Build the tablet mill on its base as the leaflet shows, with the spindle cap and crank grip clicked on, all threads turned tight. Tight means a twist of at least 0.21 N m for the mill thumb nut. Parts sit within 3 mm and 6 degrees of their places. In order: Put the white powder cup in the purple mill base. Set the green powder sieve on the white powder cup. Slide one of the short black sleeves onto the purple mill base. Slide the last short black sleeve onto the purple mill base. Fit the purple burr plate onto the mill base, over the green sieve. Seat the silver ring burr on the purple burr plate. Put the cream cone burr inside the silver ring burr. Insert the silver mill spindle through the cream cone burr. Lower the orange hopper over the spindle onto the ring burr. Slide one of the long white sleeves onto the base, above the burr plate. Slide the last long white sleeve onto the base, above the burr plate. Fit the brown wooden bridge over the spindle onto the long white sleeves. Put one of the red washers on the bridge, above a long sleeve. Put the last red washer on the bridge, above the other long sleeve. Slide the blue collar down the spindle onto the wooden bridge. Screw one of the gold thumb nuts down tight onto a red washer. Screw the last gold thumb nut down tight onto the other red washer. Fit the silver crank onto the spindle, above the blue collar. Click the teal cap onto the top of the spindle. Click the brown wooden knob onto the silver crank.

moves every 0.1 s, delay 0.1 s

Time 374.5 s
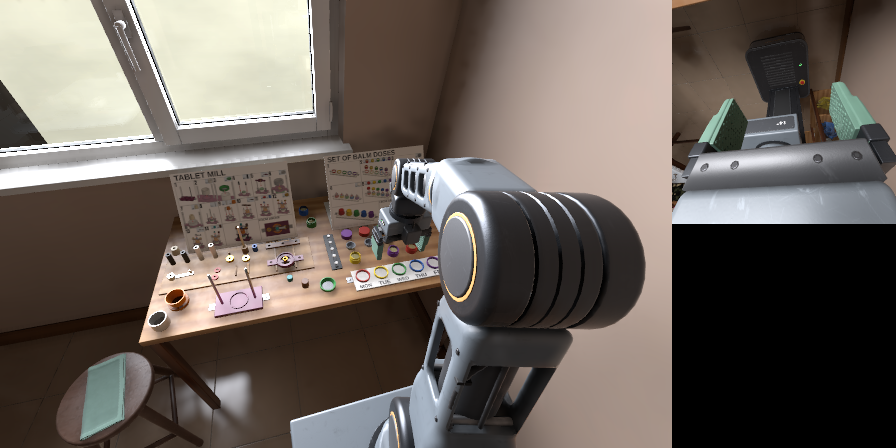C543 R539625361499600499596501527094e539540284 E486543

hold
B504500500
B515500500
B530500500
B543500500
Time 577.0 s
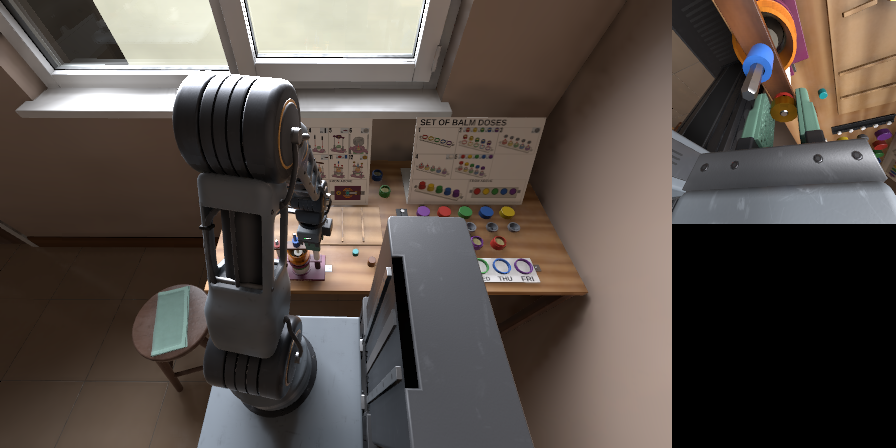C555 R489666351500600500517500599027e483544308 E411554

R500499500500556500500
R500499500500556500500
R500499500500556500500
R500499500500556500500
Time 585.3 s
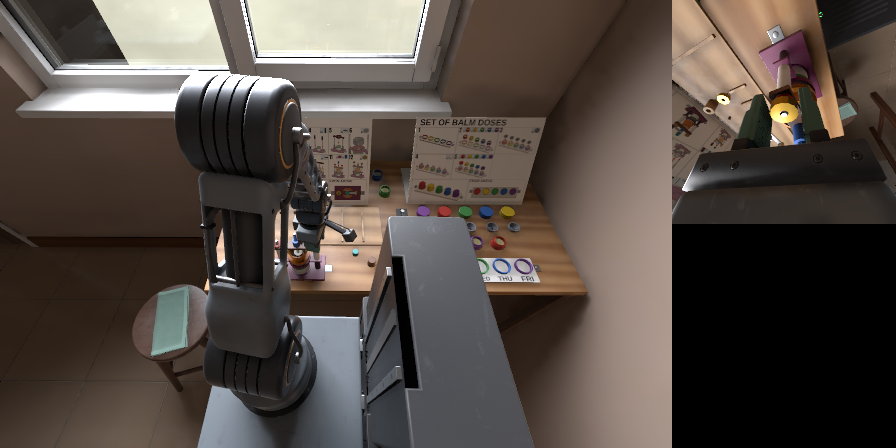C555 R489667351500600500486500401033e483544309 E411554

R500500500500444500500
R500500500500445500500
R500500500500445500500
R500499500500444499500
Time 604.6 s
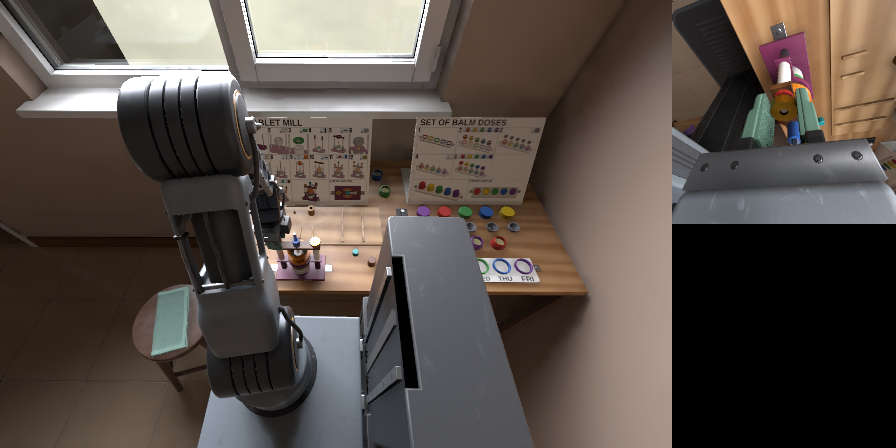C555 R464665351500600499518501598027e471543307 E411554

R500500500500555500500
R500500500500555500500
R500500500500555500500
R500500500500555500500
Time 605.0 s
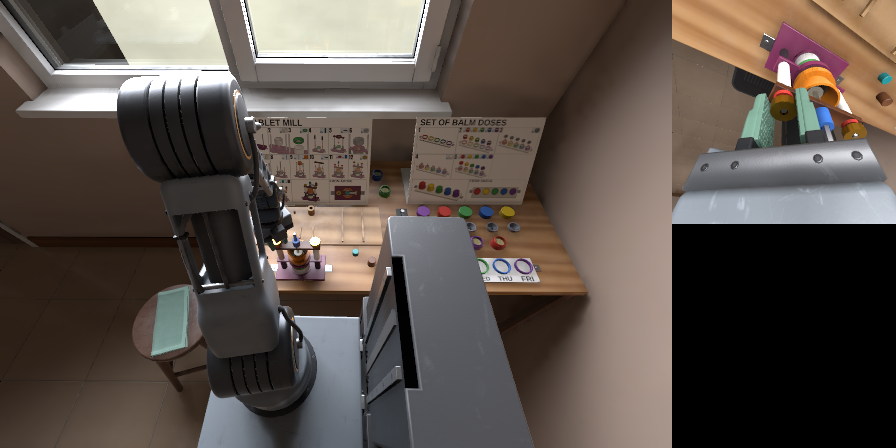C555 R464665351500600499584500554027e471543307 E411554

R500500500501556500500
R500500500501556500500
R500500500500555500500
R500500500500555500500
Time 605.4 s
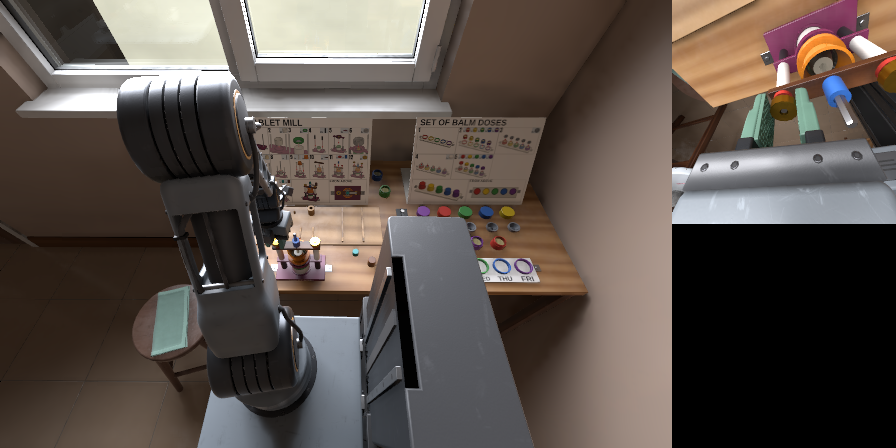C555 R463665351500600500599500485027e471543307 E411554

R500500500500555500500
R500500500500555500500
R500500500500556500500
R500500500500556500500
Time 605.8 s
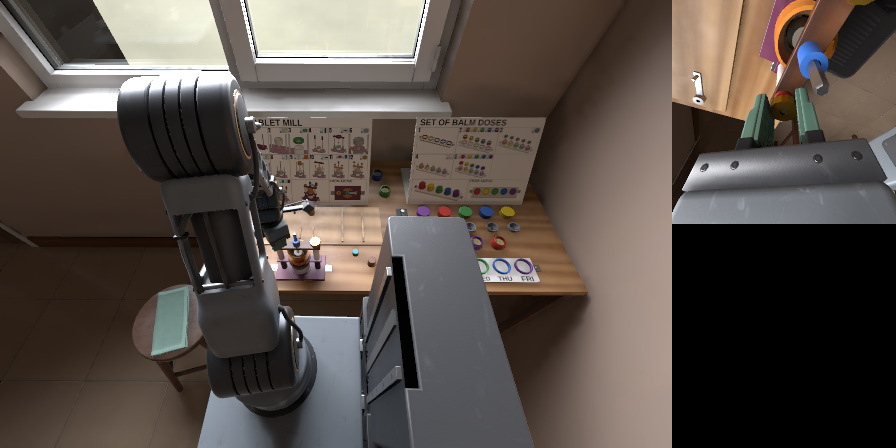C555 R463665351500600499549499413027e471543307 E411554

R500500500501555500500
R500500500501555500500
R500500500500555500500
R500500500500556500500
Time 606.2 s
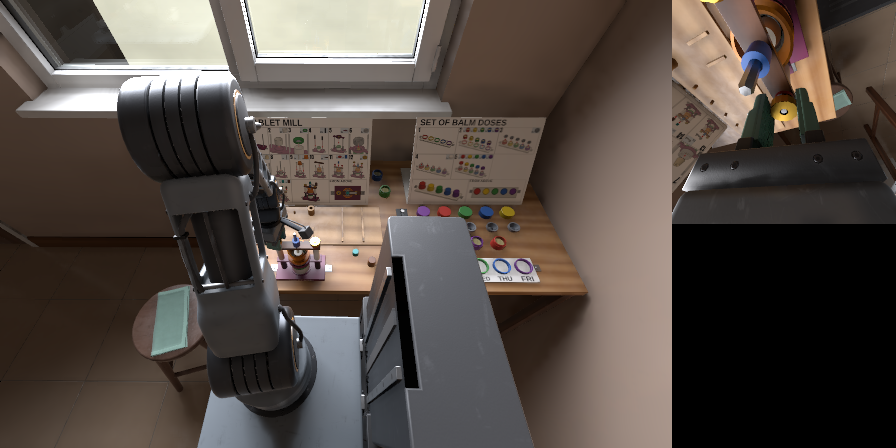C555 R463665351500600499470499404027e471543307 E411554

R500500500501556500500
R500500500501552500510
R500500500500534500506
R500500500500514500500
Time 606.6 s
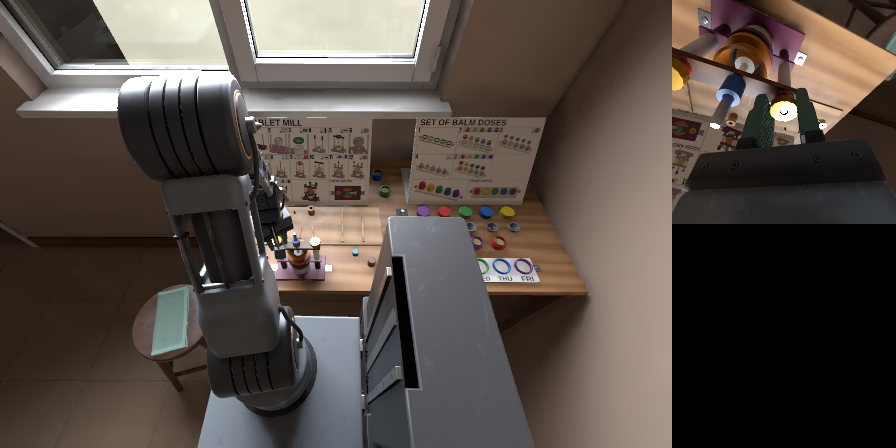C555 R463665351500600499412500452027e471543307 E411554

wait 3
R500500500500500500500
hold
hold
R500500500500477500500
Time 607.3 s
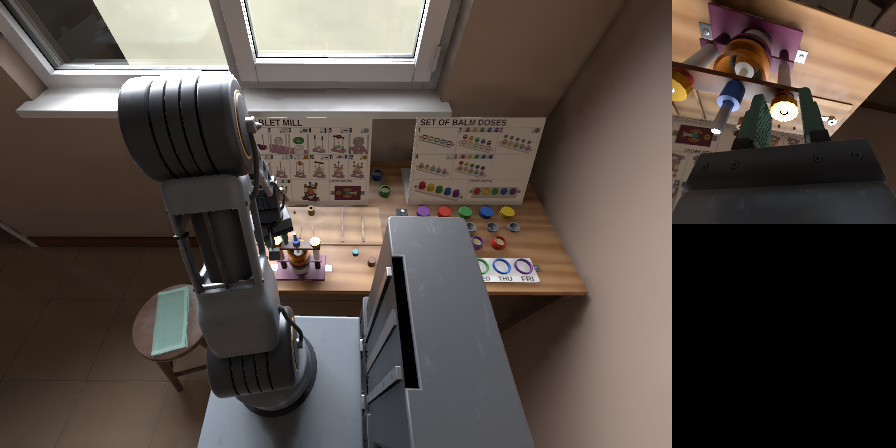C555 R464665351500600499410500457033e471543307 E411554

R500500500500454500500
R500500500500445500500
R500500500500445500500
R500500500500445500500
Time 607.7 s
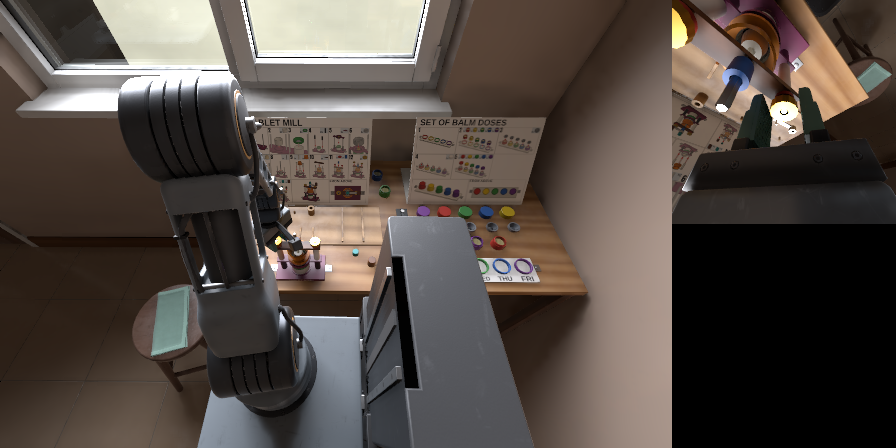C555 R464665351500600500444500417033e471543307 E411554

R500500500500445500500
R500500500500444500500
R500500500500444500500
R500500500500445500500
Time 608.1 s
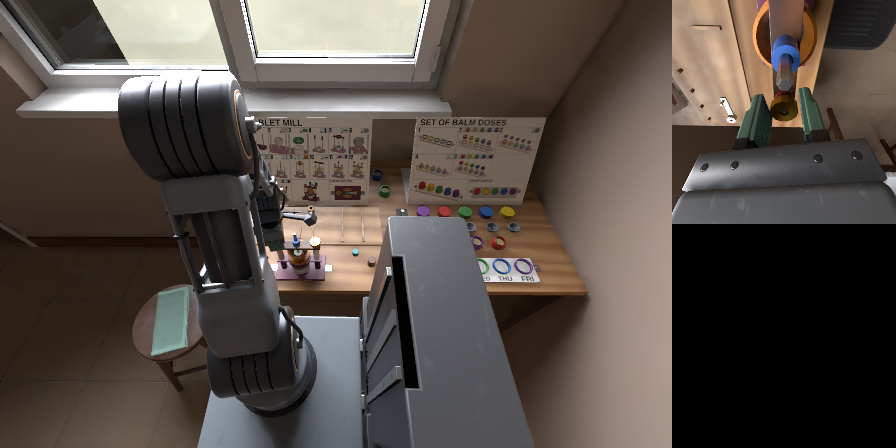C555 R464665351500600500532500405033e471543307 E411554

R500500500500445500500
R500500500500445500500
R500500500500444499500
R500500500500444499500
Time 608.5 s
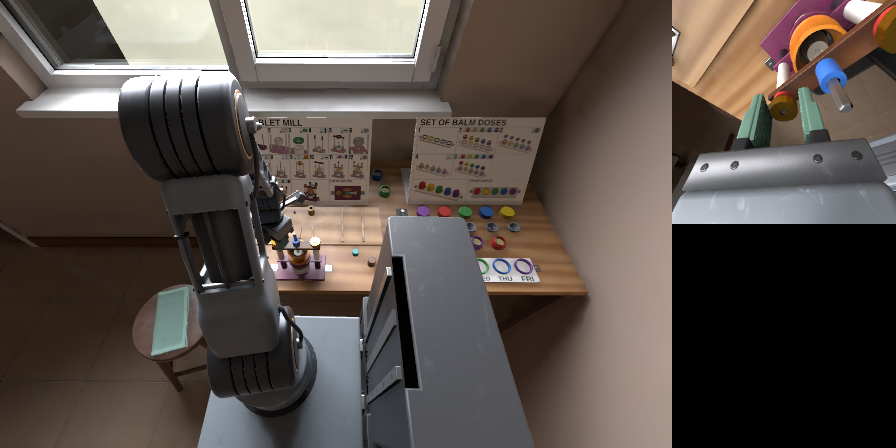C555 R464665351499600500591500458033e471543307 E411554

R499500500500445500500
R500500500500445500500
R500500500500444500500
R500500500500444500500
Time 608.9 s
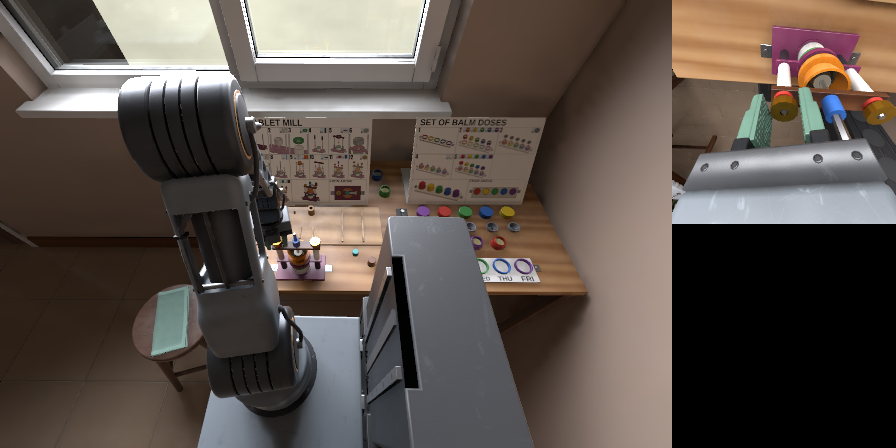C555 R463665351500600500596500528033e471543307 E411554

R500500500500445499500
R500500500500445499500
R500500500500444500500
R500500500500444500500
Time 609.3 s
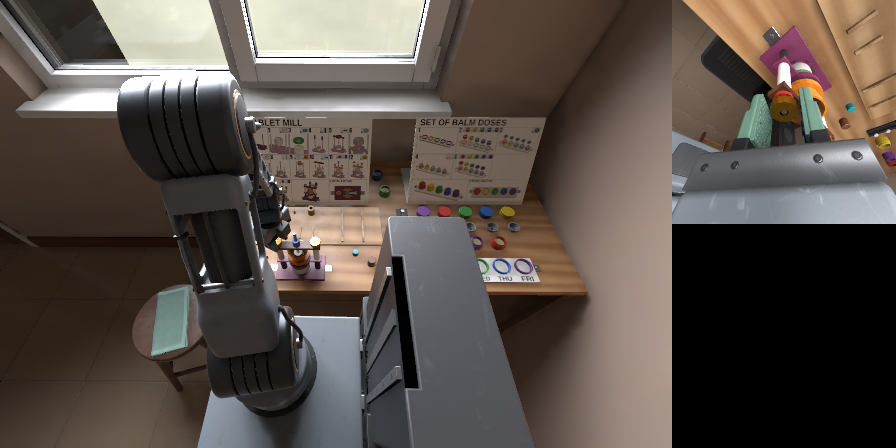C555 R463665351500600500546500589033e471543307 E411554

R500500500500445500500
R500499500500445500500
R500499500500445500500
R500500500500444499500
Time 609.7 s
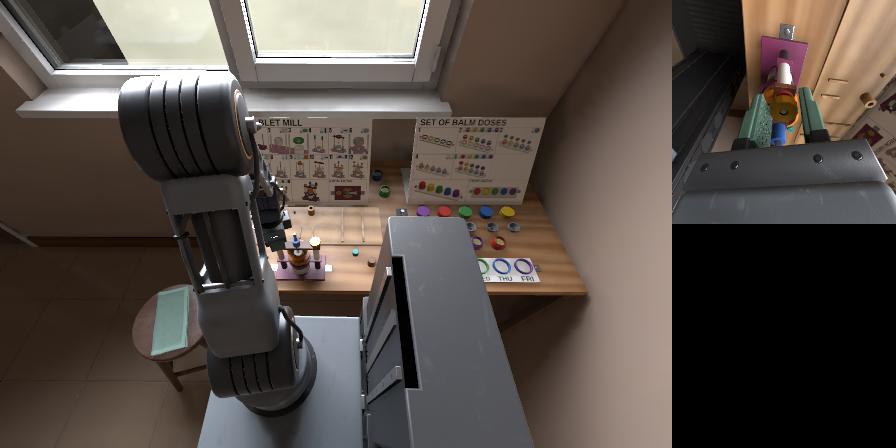C555 R463665351499600500457500590033e471543307 E411554

R500500500500444499486
R500500500500445500500
R500500500500449500500
R500500500500467500500
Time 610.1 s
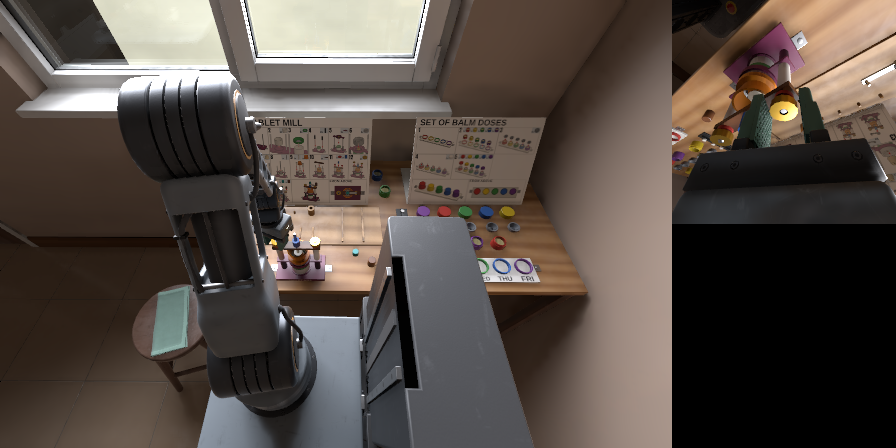C555 R463665351500600499408500540033e471543307 E411554

hold
R500500500500498500500
hold
hold
R500500500500500500490
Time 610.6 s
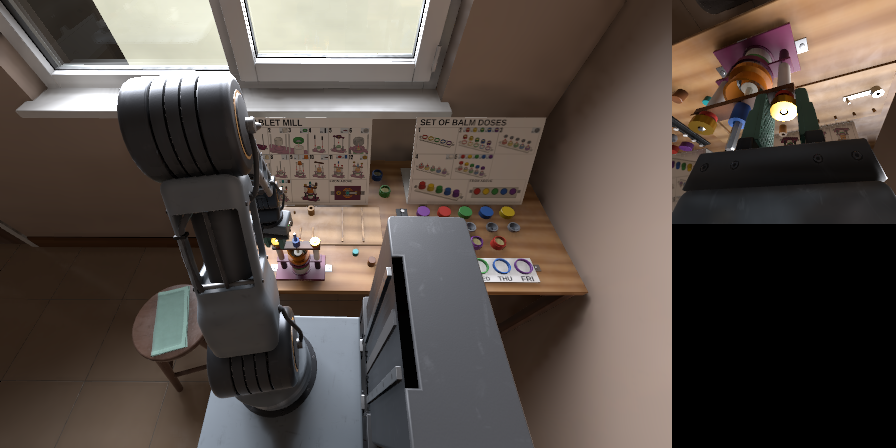C555 R463665351500600500401500511027e471543307 E411554

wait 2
R500500500500523500500
R500500500500546500500
R500500500500555500500
R500500500500555500500
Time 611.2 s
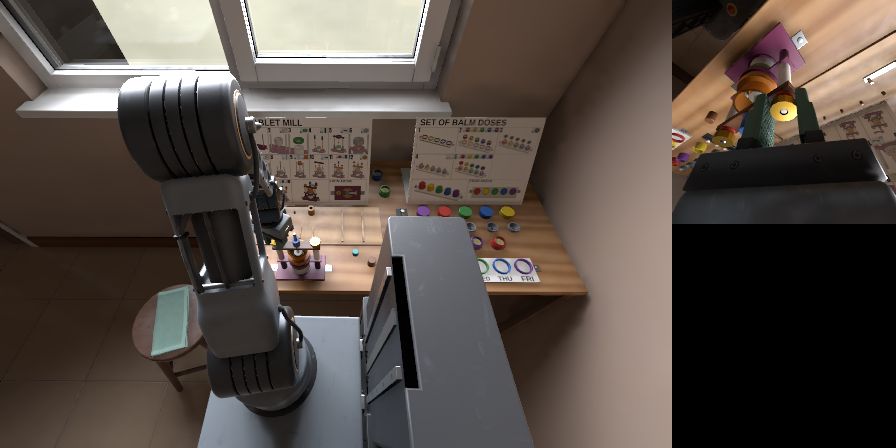C555 R464665351500600499409500542027e471543307 E411554

R500500500500555500500
R500500500500555500500
R500500500500555500500
R500500500501555500500
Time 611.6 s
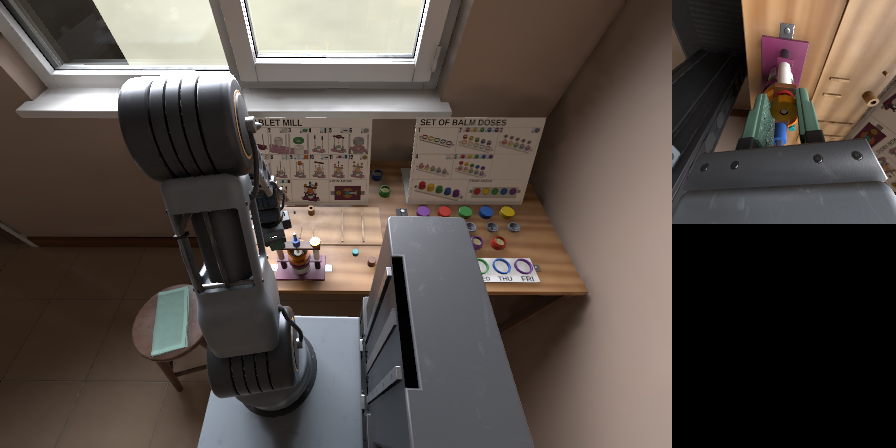C555 R464665351500600499468501595027e471543307 E411554

R499500500501556500500
R499500500500555500500
R500500500500555501500
R500500500500555501500
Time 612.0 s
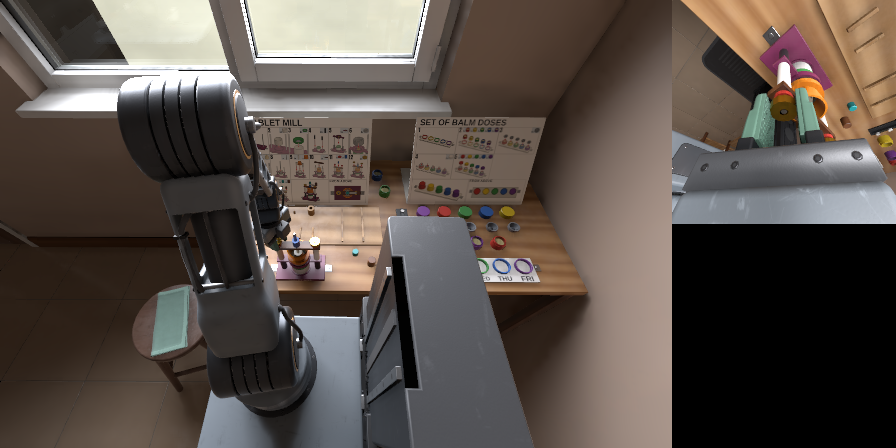C555 R463665351500600499555500583026e471543307 E411554

R500500500500556500500
R500500500500556500500
R500500500500555500500
R500500500500555500500
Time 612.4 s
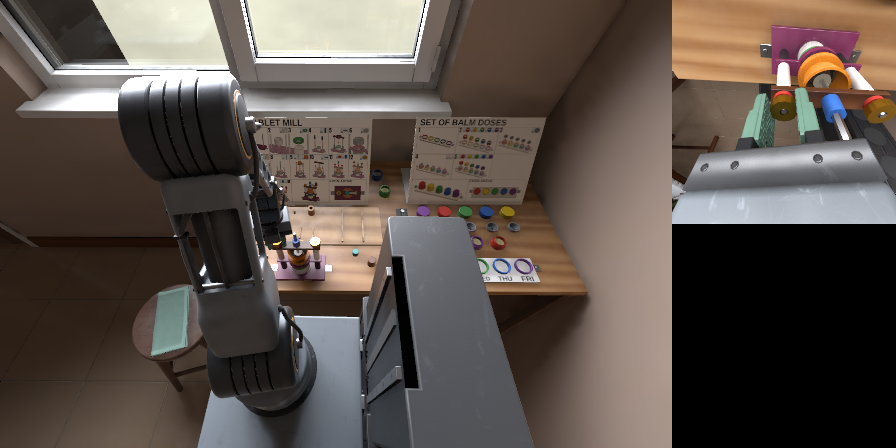C555 R463665351500600499599500516026e471543307 E411554

R500500500500555500500
R500500500500555500500
R500500500500556500500
R500500500500556500500
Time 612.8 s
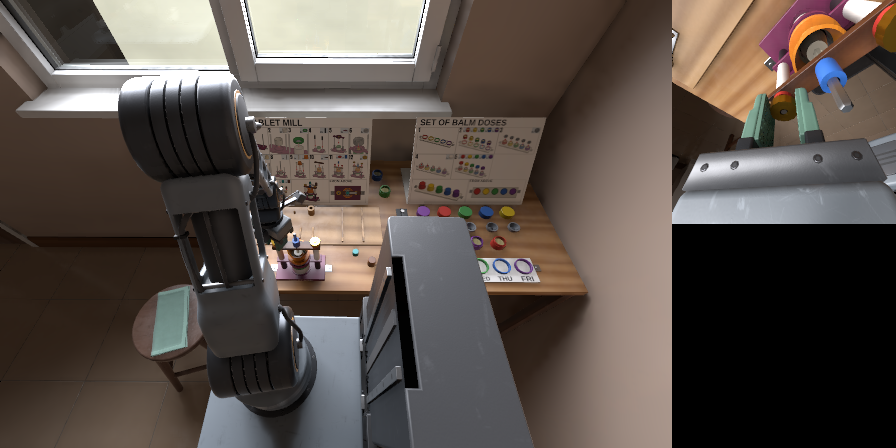C555 R463665351500600499580500440026e471543307 E411554

R500500500500555500500
R500500500501555500500
R500500500501555500500
R500500500500555500500
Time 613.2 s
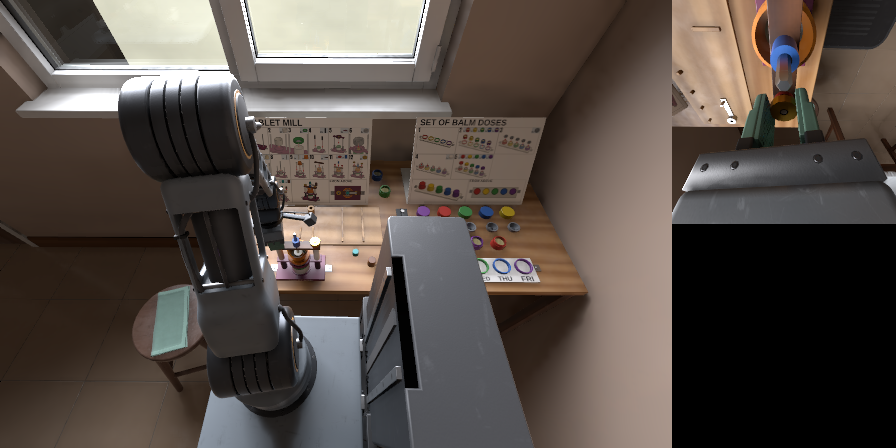C555 R464666351500600499521499402026e471543307 E411554

R500500500500556500500
R500500500500556500500
R500500500501555500500
R500500500501551500510
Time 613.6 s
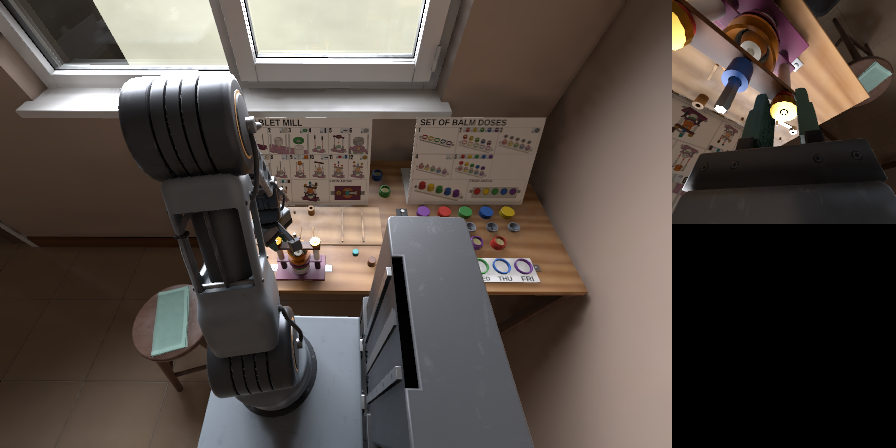C555 R464666351500600499435499424026e471543308 E411554

R500500500500534500506
R500500500500515500500
hold
hold
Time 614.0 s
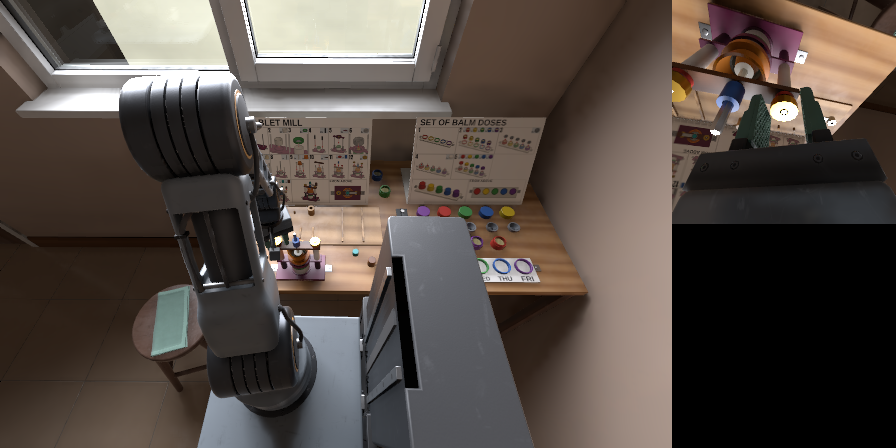C555 R463666351500600499410499457036e471543308 E411554

hold
hold
hold
R500500500500477500500
R500500500500454500500
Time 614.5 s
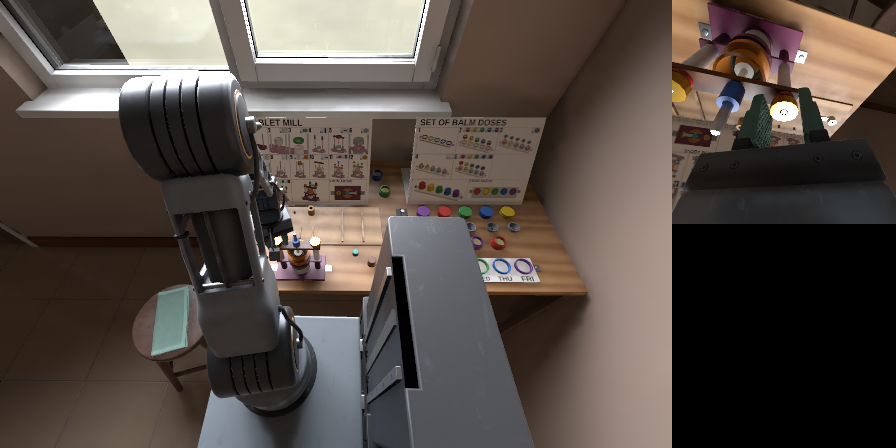C555 R463666351500600499411500454032e471543308 E411554

R500500500500445500500
R500500500500445500500
R500500500500445500500
R500500500500445500500
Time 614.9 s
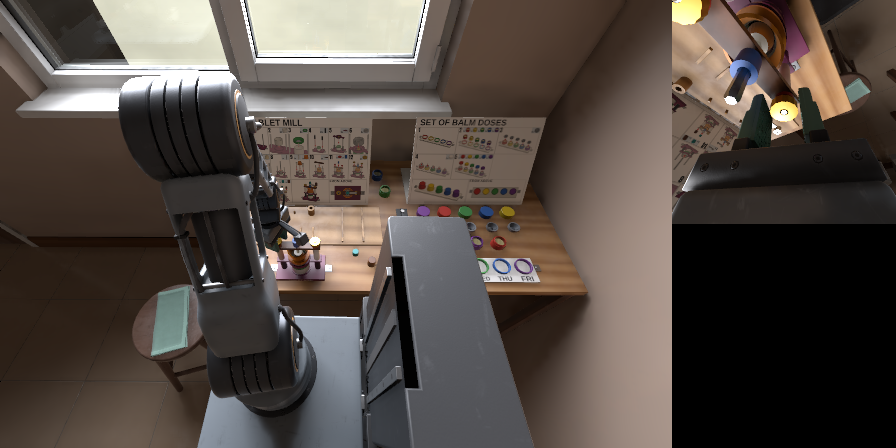C555 R463666351500600500471500404032e471543308 E411554

R500500500500444500500
R500500500500444500500
R500500500500445500500
R500500500500445500500
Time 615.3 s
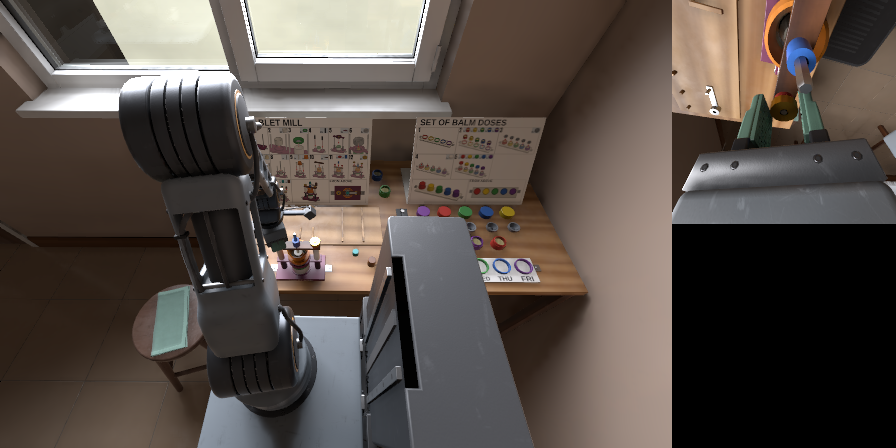C555 R463666351500600500550500414032e471543307 E411554

R500500500500445500500
R500500500500444500500
R500500500500444499500
R500500500500445499500
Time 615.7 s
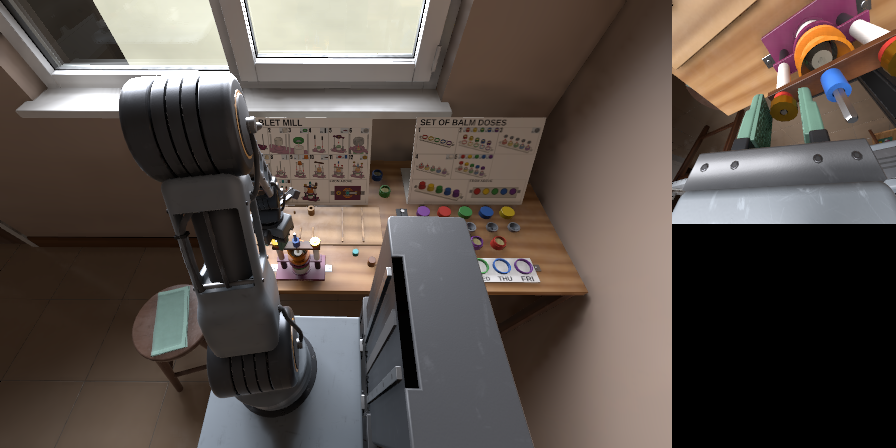C555 R463666351499600500595500468032e471543308 E411554

R499500500500445500500
R500500500500445500500
R500500500500445500500
R500500500500444500500
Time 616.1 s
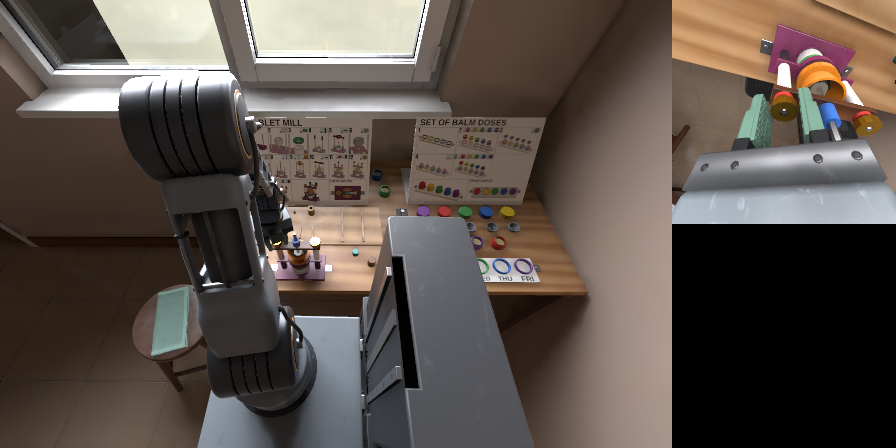C555 R463666351500600500589500546032e471543308 E411554

R500500500500444500500
R500500500500445499500
R500500500500445499500
R500500500500444500500
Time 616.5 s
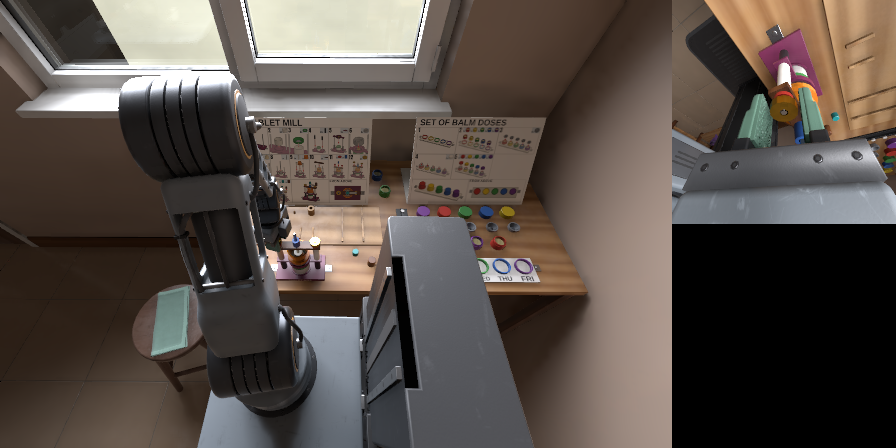C555 R463666351500600500517500599032e471543308 E411554

R500500500500444500500
R500500500500445500500
R500500500500445500500
R500500500500445500486
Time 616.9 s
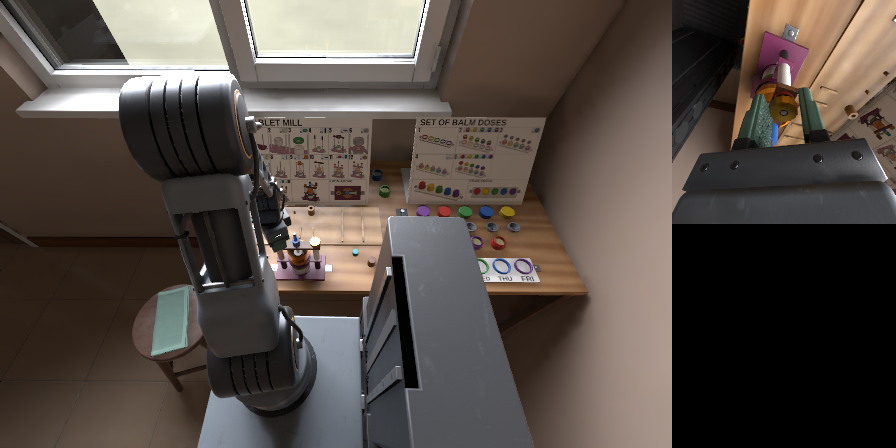C555 R463666351500600500439500580032e471543308 E411554

R500500500500444500500
R500500500500448500500
R500500500500467500500
hold
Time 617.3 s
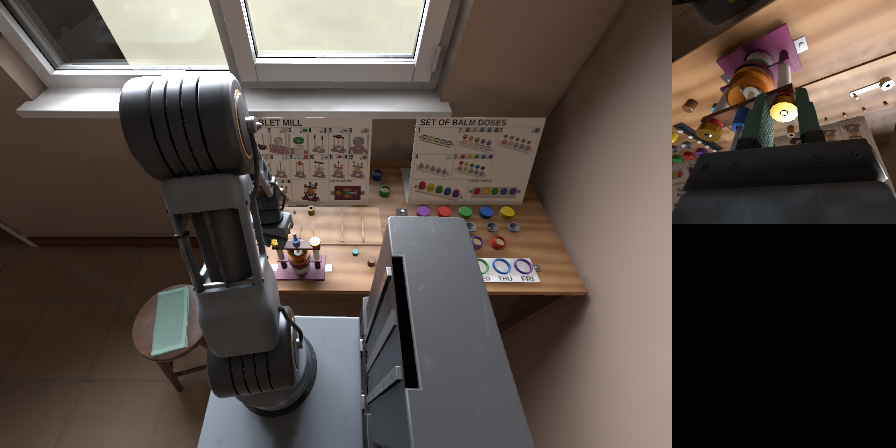C555 R463666351500600499401500516027e471543308 E411554

hold
hold
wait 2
R500500501500522500500
R500500501500545500500
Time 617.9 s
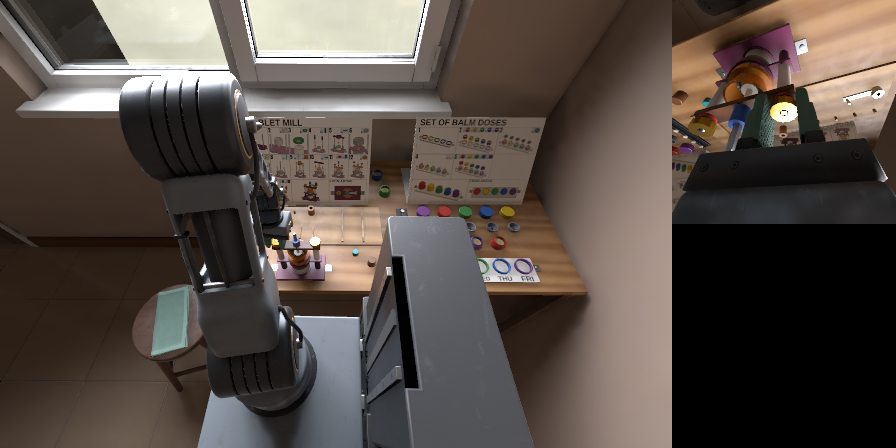C555 R463666351500600499401500512027e471543308 E411554

R500500501500555500500
R500500501500556500500
R500500501500556500500
R500500500500556500500
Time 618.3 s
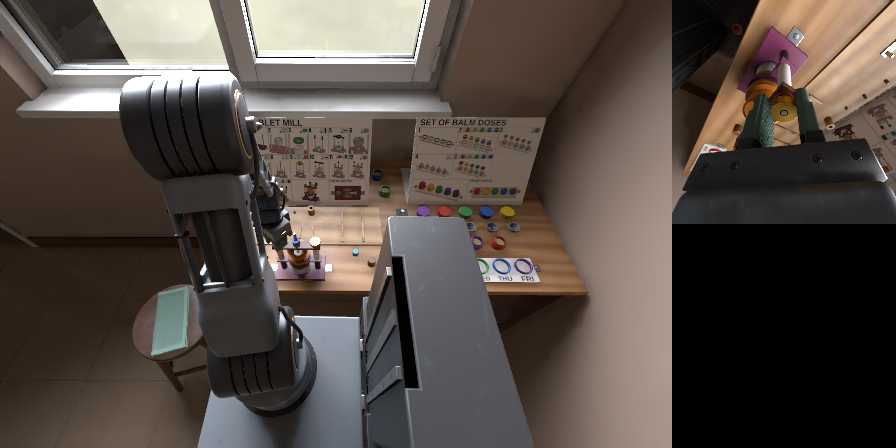C555 R463666351500600499426500567027e471543308 E411554

R500500500500555500500
R500500500500555500500
R500500500500556500500
R500500500500556500500
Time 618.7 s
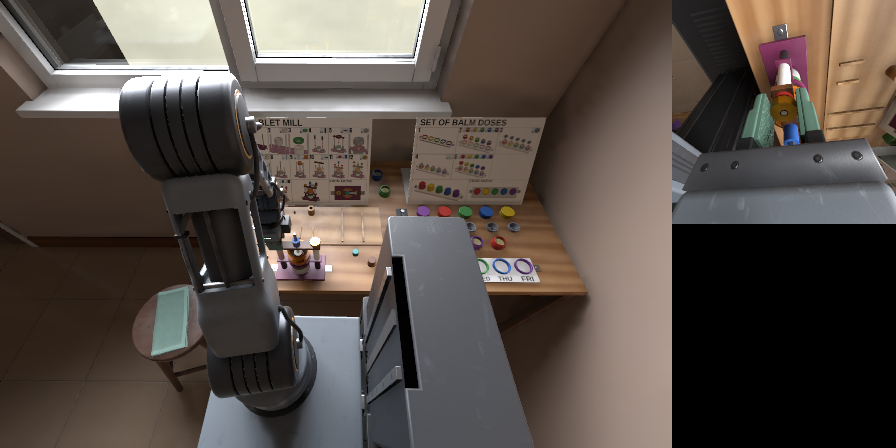C555 R463666351500600499508501600027e471543308 E411554

R500500500500555500500
R500500500500555500500
R500500500500555500500
R500500500500556500500
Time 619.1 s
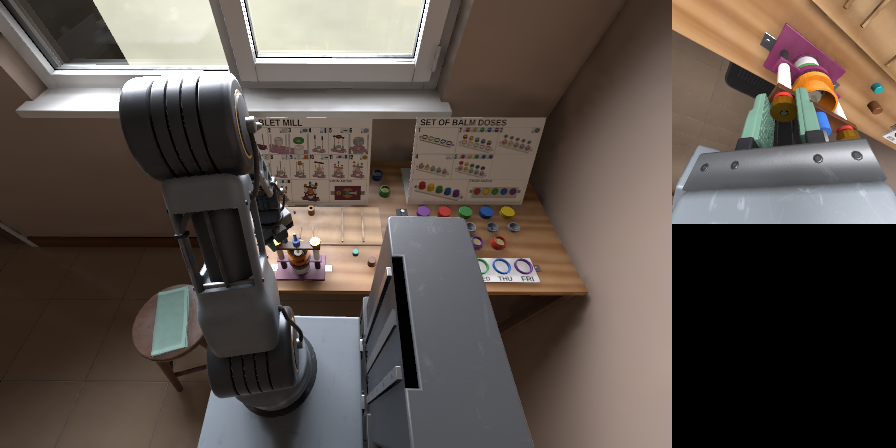C555 R463666351500600500578500562027e471543308 E411554

R500500500500556500500
R500500500500555500500
R500500500500555500500
R500500500500555500500
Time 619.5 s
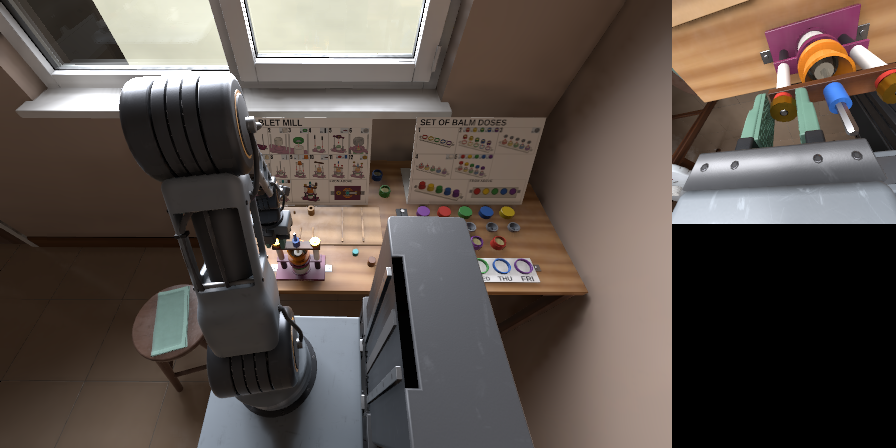C555 R463666351500600499599500486027e471543308 E411554

R500500500500556500500
R500500500500556500500
R499500500500555500500
R499500500500555500500
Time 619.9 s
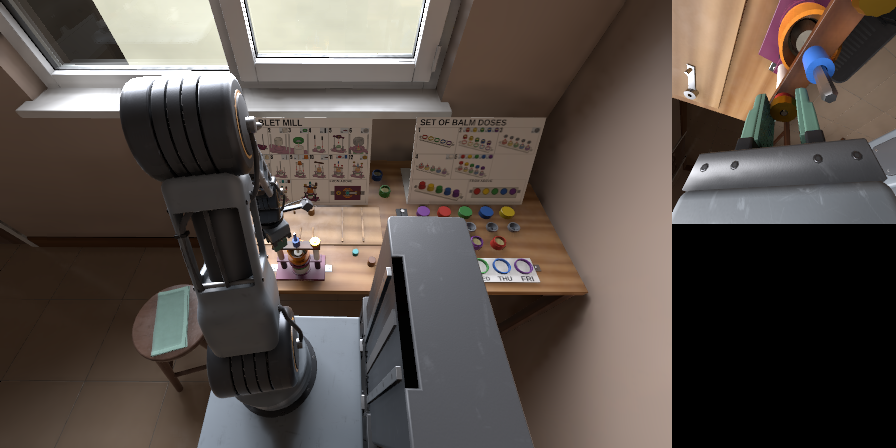C555 R464666351500600499557499418027e471543308 E411554

R499500500500555500500
R499500500500556500500
R499500500500556500500
R499500500500555500500
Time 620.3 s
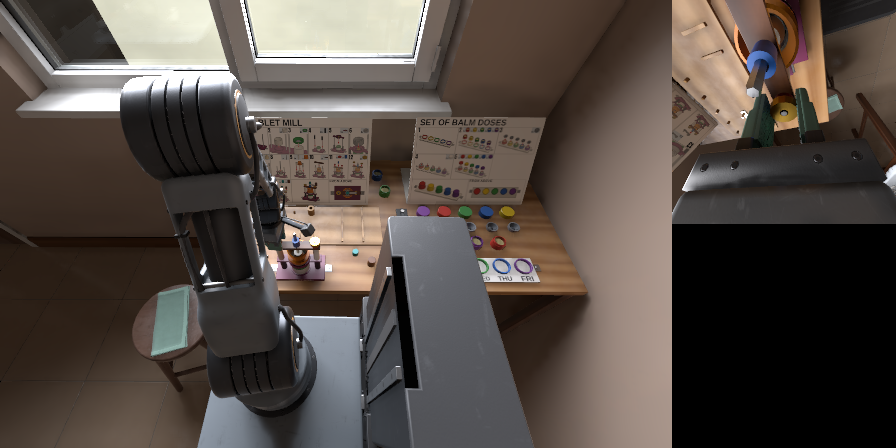C555 R463666351500600499479499402027e471543308 E411554

R500500500500555500500
R500500500501552500510
R500500501500534500506
R499500501500514500500
